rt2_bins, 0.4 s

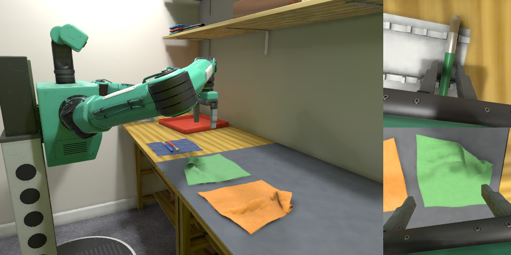R 496 -326 210, 0 0 -100, 0 100 0, 110. L 683 716 29, 12 32 -94, 95 -33 1, 29. Base. Camera -46 -1173 443, 48 84 -25, 87 -50 0

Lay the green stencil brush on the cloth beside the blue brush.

0 128 128 128 128 128 128 0 129 128 128 128 128 128 255 128 128 128
